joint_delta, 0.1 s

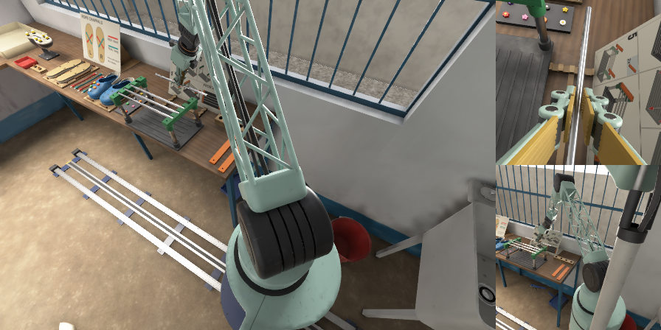R joints 40 53 90 -121 -22 -92, 867 -566 179, 52 -2 -85, -2 -100 1, 11. Torso joints 244. Base. Camera 16 147 843, 29 -50 -81, -86 -50 0

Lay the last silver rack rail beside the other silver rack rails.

R481463528471500545489 B500500500
